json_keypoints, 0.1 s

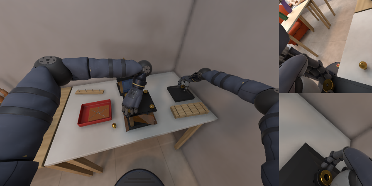R 716 -352 75, 1 -1 -100, 96 27 0, 47, tips 15 16 124, 24 77 126, 7 78 125, -10 40 66, -22 39 60. L 416 48 179, 0 0 -100, 86 -51 0, 18, tips 14 -30 124, 23 -64 124, 6 -62 124, -10 -40 64, -22 -40 58. Base. Head 0 45. Camera 132 0 590, 71 0 -71, 0 -100 0
{"right": {"points": [715.1, -349.8, 195.0, 683.9, -360.7, 74.9, 748.4, -342.4, 75.2], "thumb": [14.7, 15.7, 124.4], "index": [23.6, 77.4, 125.6], "middle": [6.6, 78.2, 125.4], "ring": [-10.2, 40.0, 66.0], "little": [-21.8, 38.6, 59.9]}, "left": {"points": [416.0, 48.1, 299.5, 432.2, 38.1, 179.5, 399.7, 57.6, 179.5], "thumb": [14.0, -29.9, 123.6], "index": [23.1, -63.7, 124.3], "middle": [5.7, -61.9, 123.9], "ring": [-9.6, -40.4, 64.3], "little": [-21.6, -39.6, 58.1]}, "base": [0.0, 0.0, 0.000], "head": [0.001, 0.782]}

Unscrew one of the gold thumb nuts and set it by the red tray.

{"right": {"points": [714.4, -349.9, 195.5, 683.5, -360.7, 75.2, 748.0, -342.5, 75.7], "thumb": [14.5, 15.9, 124.4], "middle": [6.7, 78.3, 125.4], "ring": [-10.2, 40.0, 66.1], "little": [-21.6, 38.6, 59.8]}, "left": {"points": [416.2, 48.8, 299.3, 426.1, 44.7, 179.3, 406.2, 52.5, 179.3], "thumb": [20.0, -64.9, 107.6], "index": [21.1, -48.7, 119.3], "middle": [5.7, -46.8, 116.9], "ring": [-9.6, -40.4, 61.3], "little": [-20.5, -39.5, 56.2]}, "head": [0.002, 0.783]}
